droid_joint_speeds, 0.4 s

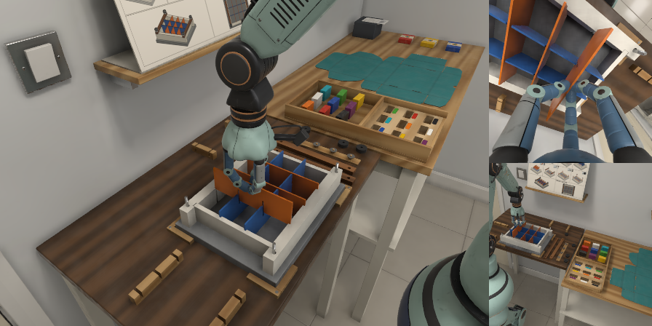R joints -5 13 120 -3 40 -83, 392 29 119, 0 -2 -100, 0 100 -2, 0, tips 0 -9 146, 5 4 145, -5 4 146. Torso joints 279. Base. Camera 115 436 554, 46 -65 -61, -82 -57 -2

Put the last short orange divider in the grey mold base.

[0.00, 0.04, 0.01, 0.00, -0.06, 0.00, 0.85, 0.000, 0.000, 0.000, 0.000, 0.000, 0.000, 0.000, 0.000, 0.000, 0.000, 0.000, 0.000, 0.000]
